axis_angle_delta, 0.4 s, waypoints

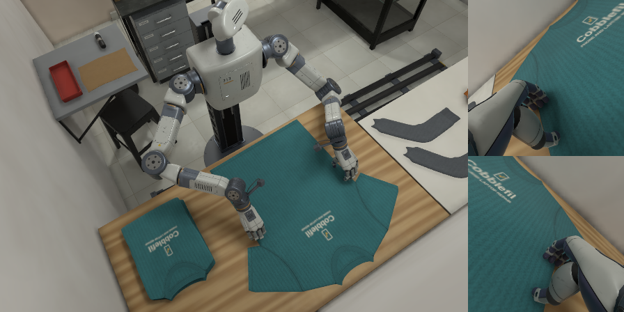R 646 -215 16, 1 0 -100, 100 6 1, 57, tips 15 10 124, 21 82 125, 4 81 125, -12 80 122, -28 84 110. L 618 227 16, 1 0 -100, -100 -6 -1, 57, tips 15 -10 124, 21 -83 126, 4 -81 125, -12 -80 122, -27 -83 109. Base. Camera 1010 -385 1322, -47 17 -87, 47 88 -9

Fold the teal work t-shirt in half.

right position: 0.0 -0.1 -0.4; gripper: 3.4; thumb: 0.0 0.6 0.0; index: 0.0 -0.8 0.0; middle: 0.0 -0.7 0.0; ring: 0.0 -0.8 0.0; little: 0.0 -0.6 0.0
left position: 0.1 0.0 -0.4; rotation: 0.23 0.96 -0.13 0.1; gripper: 3.5; thumb: 0.0 -0.6 0.0; index: 0.0 0.7 0.0; middle: 0.0 0.8 0.0; ring: 0.0 0.8 0.0; little: 0.0 0.7 0.0
base: 0.0 0.0 0.0
